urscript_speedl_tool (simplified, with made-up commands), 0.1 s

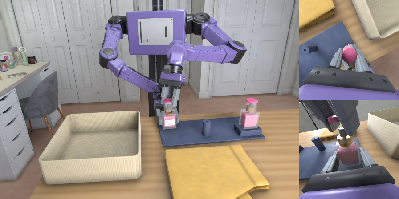R 64 451 834, 11 25 -96, -99 0 -11, 62. L 65 368 832, -18 94 -27, -82 0 57, 40. Camera 491, -1 39 92, 100 4 0

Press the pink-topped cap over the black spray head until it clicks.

right: speedl(in_tool([0.000, 0.000, 0.000, 0.00, 0.00, 0.00]), a=5)
right: rq_move(114)
left: speedl(in_tool([0.000, 0.000, 0.000, 0.00, 0.00, 0.00]), a=5)
left: rq_move(174)
